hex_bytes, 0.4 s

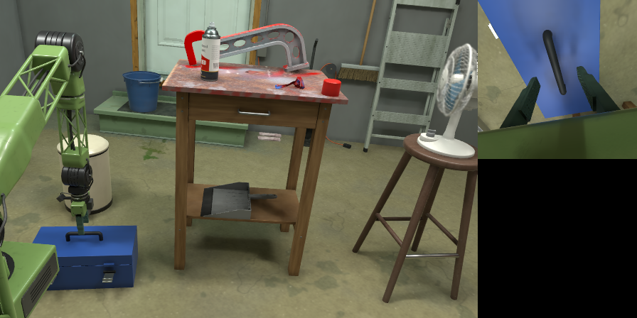R -554 963 1269, 0 100 0, -14 0 99, 69. Base. Camera 1203, 4 43 90, 100 -8 0

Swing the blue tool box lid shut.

7FC7FD4AD7F6800801008800800800
